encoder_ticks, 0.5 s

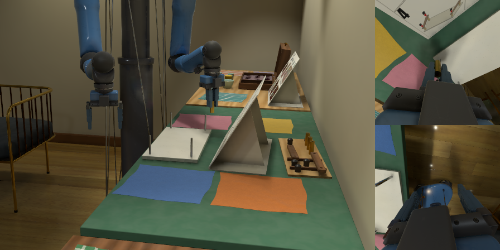R joints -9 16 89 0 -105 9, 527 -142 917, 0 0 -100, 0 -100 0, 94. L joints 18 -18 130 -3 -112 4, 298 295 937, -2 4 -100, 38 -92 -4, 17. Torso joints 768. Base. Camera 2113 -104 1338, -95 16 -26, 16 99 2
1942,2232,3058,2048,853,2154,94,2248,1847,3524,2018,768,2092,17,768,0,0,2048

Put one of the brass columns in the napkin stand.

1942,2232,3059,2048,853,2154,94,2230,1830,3546,2046,768,2103,0,768,0,0,2048
